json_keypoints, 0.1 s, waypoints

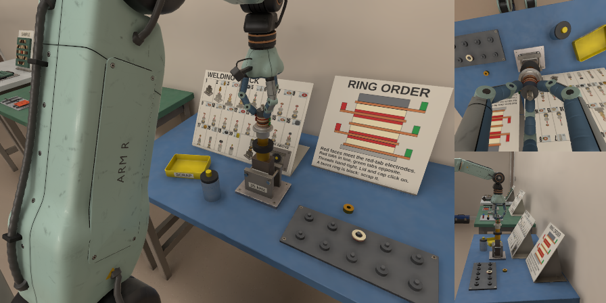R 483 51 277, 0 0 -100, 62 79 0, 28, tips 0 -23 146, 19 11 147, -18 10 147. Base. Camera -42 -220 559, 66 50 -57, 55 -83 -8
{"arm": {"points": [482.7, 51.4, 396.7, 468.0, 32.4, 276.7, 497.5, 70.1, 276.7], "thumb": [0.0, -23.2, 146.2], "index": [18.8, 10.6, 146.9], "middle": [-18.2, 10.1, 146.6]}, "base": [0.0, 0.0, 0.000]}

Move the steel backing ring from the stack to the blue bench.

{"arm": {"points": [482.8, 51.2, 396.6, 472.8, 38.3, 276.6, 492.8, 63.8, 276.6], "thumb": [0.0, -21.0, 145.0], "index": [14.4, 8.3, 144.9], "middle": [-13.9, 7.9, 144.6]}, "base": [-0.5, -0.4, 0.000]}
